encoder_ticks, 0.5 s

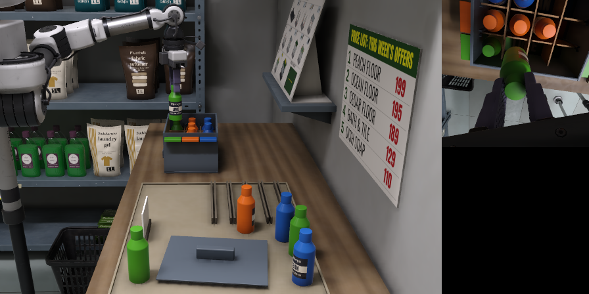R joints -99 103 79 88 -102 -101 -14, 564 436 243, 0 0 -100, 38 -93 0, 23. Torso joints 646. Base. Camera 668 -1063 587, 3 94 -34, 100 -3 1
924,3215,2951,3051,883,901,1890,23,646,0,0,2048

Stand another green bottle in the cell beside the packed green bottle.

909,3140,3021,3105,954,976,1872,0,646,0,0,2048
